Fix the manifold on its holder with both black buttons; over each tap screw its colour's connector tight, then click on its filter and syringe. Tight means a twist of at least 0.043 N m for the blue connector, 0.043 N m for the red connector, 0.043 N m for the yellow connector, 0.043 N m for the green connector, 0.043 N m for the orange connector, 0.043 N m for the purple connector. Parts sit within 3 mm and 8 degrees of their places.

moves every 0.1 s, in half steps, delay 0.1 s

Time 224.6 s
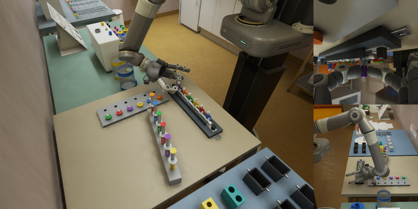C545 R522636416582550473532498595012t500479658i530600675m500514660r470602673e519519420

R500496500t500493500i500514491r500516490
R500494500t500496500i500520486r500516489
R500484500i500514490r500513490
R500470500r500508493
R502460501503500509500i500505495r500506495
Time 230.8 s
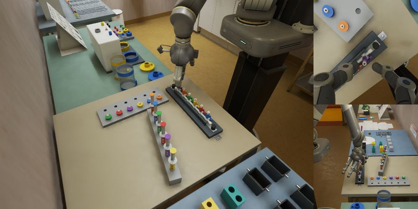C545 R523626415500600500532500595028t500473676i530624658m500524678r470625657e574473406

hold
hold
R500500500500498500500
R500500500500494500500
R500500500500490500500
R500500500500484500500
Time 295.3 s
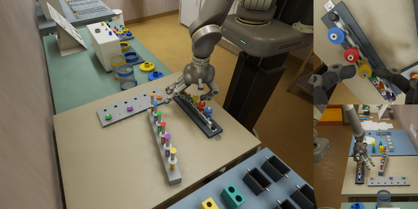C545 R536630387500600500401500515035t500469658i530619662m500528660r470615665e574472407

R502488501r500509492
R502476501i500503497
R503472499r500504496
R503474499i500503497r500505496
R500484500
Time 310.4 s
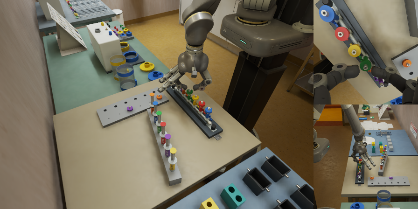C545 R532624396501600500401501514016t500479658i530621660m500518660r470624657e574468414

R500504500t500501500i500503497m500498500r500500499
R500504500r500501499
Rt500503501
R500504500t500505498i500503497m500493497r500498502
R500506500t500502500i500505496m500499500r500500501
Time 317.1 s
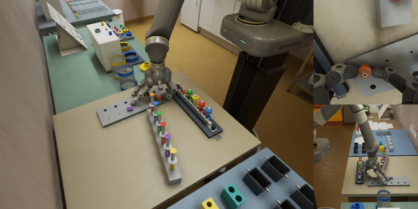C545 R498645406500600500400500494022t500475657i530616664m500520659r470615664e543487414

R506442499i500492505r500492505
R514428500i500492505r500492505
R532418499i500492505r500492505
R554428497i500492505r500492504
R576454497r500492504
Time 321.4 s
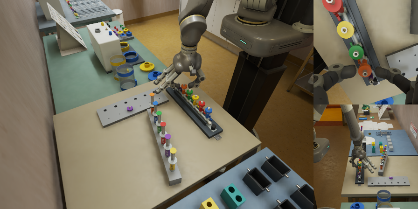C545 R527628405497600499400497494035t500470658i530621660m500528660r470623658e566469420

R502474501503500495500i500504496
R501484498502500497500
R500494500i500503497r500501499
Ri500503497
hold
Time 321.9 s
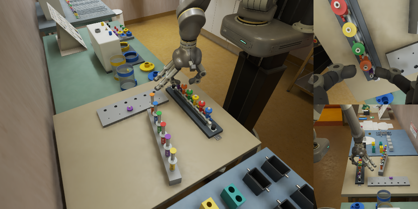C545 R527624406500600500400500494035t500470658i530620662m500528660r470623658e569467420

Rt500503500i500505495m500498501
Rt500511500m500490501
R500502500t500512500m500488500
R500504500t500500499m500498499
Rt500503498i500503497m500493496r500499501
R500502500t500501500i500505495m500496500r500502498
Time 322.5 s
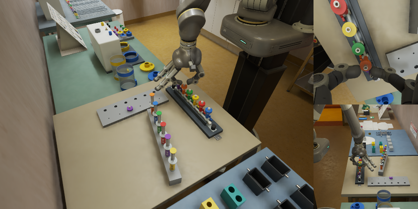C545 R527625406500600500400500494017t500478658i530619662m500519660r470623658e569467420

R500504500m500496501r500502498
Rt500503501
R498504499t500503498i500506495m500496498r500501499
R500506500t500508496i500502498m500488494r500498501
R500508500t500500499i500505495m500499500r500502498
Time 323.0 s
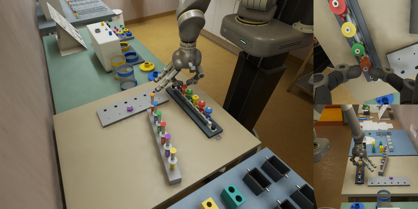C545 R527626406500600500400500494012t500480658i530619662m500515660r470622659e568468420

R500510500t500500501m500504502r500505496
R502512501m500507504r500505496
R500512500t500500502r500504496
R500514500m500504503
R500518500r500502498
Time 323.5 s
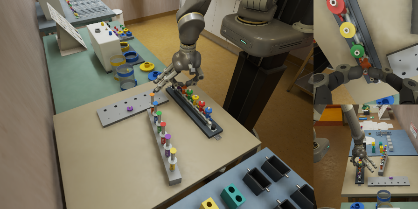C545 R527628405500600500400500494008t500483656i530624657m500514658r470623658e566469419

R499524502t500499503m500504504r500504496
R499528502t500499502m500502502r500503497
R499530502t500501501i500497503m500497500r500500499
R499530502t500505500i500495505m500491498r500497502
Rt500509498i500493506m500485495r500496504
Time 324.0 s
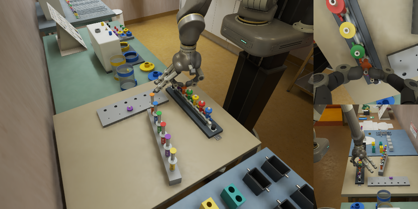C545 R527628405500600500400500494009t500483654i530624657m500515656r470620661e565469418

R498500499t500512497i500492506m500481493r500495504
R497500501i500492506r500496503
Rt500510496i500492506m500483491r500495504
Rt500511495i500492505m500482490r500495503
Ri500492505
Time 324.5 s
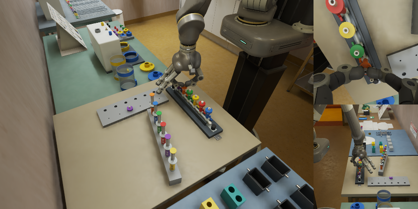C545 R527628405500600500400500494003t500486655i530613666m500512657r470612668e566469419

Ri500492505
R499504502t500507497i500497502m500489494r500503498
R501498503t500501499i500503498m500498499
R501494503500502500500t500499500i500505497m500501500
R500494500t500497500m500503500
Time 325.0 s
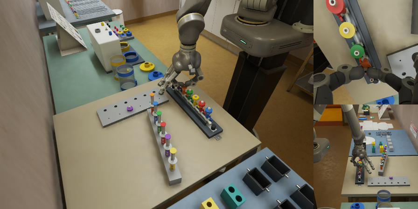C545 R527628406500600500400500494003t500486655i530605671m500512657r470604673e566469419

R500490500t500496500m500504500
R498478499t500493500i500504498m500507500r500506496
R488466497t500486503i500509493m500514501r500507495
R463462490t500487503i500511492m500513502r500513490
R434468483i500509492r500510492
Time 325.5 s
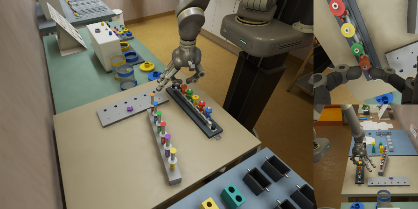C545 R525621405500600500400500495024t500476656i530614666m500523658r470607671e570466421

R408480476i500510492r500517487
R393490470i500505496m500502501
R387496469
R384500469500502500500i500504496r500505496
R384504469r500504496
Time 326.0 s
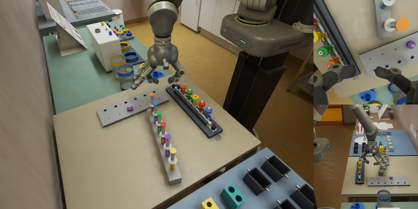C545 R497617398501600500400501495037t500469658i530622659m500529660r470622660e557475415

R388510470r500502498
R399526472
R416544476r500501499
R439558484
R462564489
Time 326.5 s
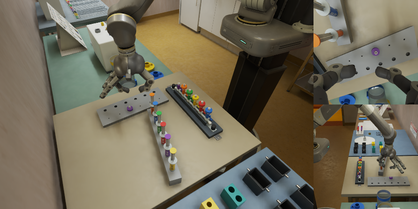C545 R470625390501600501400501496037t500468658i530625657m500529660r470624657e540493409

R480558494
R492548497
R497536501
R500522500
hold
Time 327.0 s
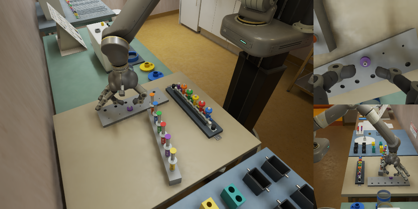C545 R465638389501600500400501496037t500468658i530625657m500529660r470625657e535502407

hold
hold
hold
R500512500
R501524498499500502500
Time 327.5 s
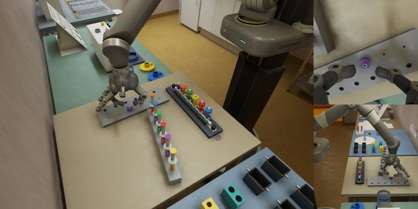C545 R465638389500600500400500496037t500468658i530625657m500529660r470625657e535501407

R501528498
R500526500
R500522500
R498516499
R500508500
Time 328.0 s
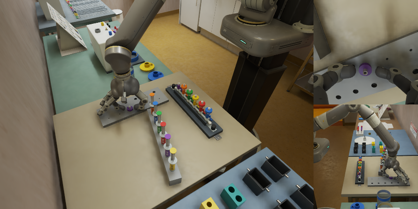C545 R466646389500600500400500496037t500468658i530625657m500529660r470625657e532506406

hold
hold
Rt500504500m500496500
Rt500505500m500495500
hold
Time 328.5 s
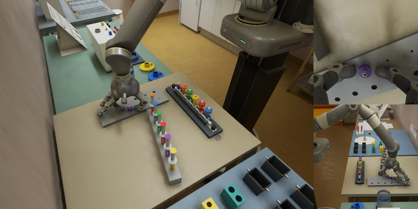C545 R466646389500600500400500496034t500470658i530625657m500527660r470625657e532506407

Rt500503500m500495500
Rt500503500m500495500
hold
Rt500503500m500499500
Rt500500499i500499501m500497498r500499501
Rt500502498i500494505m500493497r500493506
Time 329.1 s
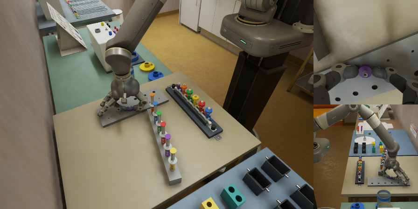C545 R466646389500600500400500496024t500474658i530625657m500522660r470625657e532506407

Rt500504497i500493506m500489495
R500498500i500492506m500491496r500492506
R500482500t500506498i500492506m500490496r500492506
R502464501i500492506r500492506
R505442503i500492505r500492505
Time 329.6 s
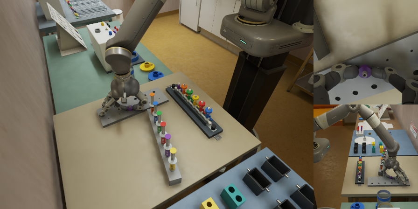C545 R466645389499600500400499496022t500475657i530616664m500520659r470616664e533505407

R513426506t500506498i500492505r500492505
R532414514i500492505r500492505e547434512
R555414526i500492505r500492505
R583434538i500492505r500492505
R601462547i500491504r500492504
